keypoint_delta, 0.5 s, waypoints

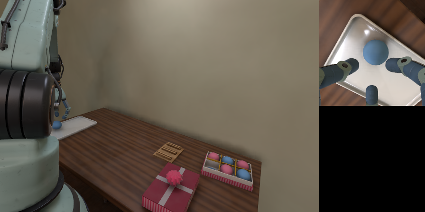R -479 358 776, -1 100 0, 42 0 91, 41, tips 0 -28 147, 25 15 147, -25 14 147. Base. Camera 435, 2 33 94, 100 -7 0

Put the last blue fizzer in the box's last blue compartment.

R487509505498500497501500505t500500500i501499500m500500500 B499500500
